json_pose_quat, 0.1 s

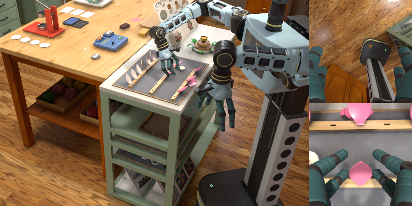R 342 -372 917, -35 27 -90, 64 77 -2, 37, tips 19 -27 131, 19 27 131, -19 28 132, -19 -28 131. L 431 349 1190, 0 0 -100, 24 -97 0, 112, tips 19 66 131, 19 -66 131, -19 -66 131, -19 66 131. Base. Camera 876 1212 1918, -22 -78 -59, -97 25 3
{"right": {"position": [0.342, -0.372, 0.917], "rotation": [0.216, -0.334, -0.915, -0.068], "gripper": 0.037, "thumb": [0.019, -0.027, 0.131], "index": [0.019, 0.027, 0.131], "middle": [-0.019, 0.028, 0.132], "ring": [-0.019, -0.028, 0.131]}, "left": {"position": [0.431, 0.349, 1.190], "rotation": [0.002, 0.992, 0.123, 0.000], "gripper": 0.112, "thumb": [0.019, 0.066, 0.131], "index": [0.019, -0.066, 0.131], "middle": [-0.019, -0.066, 0.131], "ring": [-0.019, 0.066, 0.131]}, "base": [0.000, 0.000, 0.000]}

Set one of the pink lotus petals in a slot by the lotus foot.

{"right": {"position": [0.342, -0.372, 0.925], "index": [0.019, 0.026, 0.131], "middle": [-0.019, 0.026, 0.131], "ring": [-0.019, -0.026, 0.131]}}
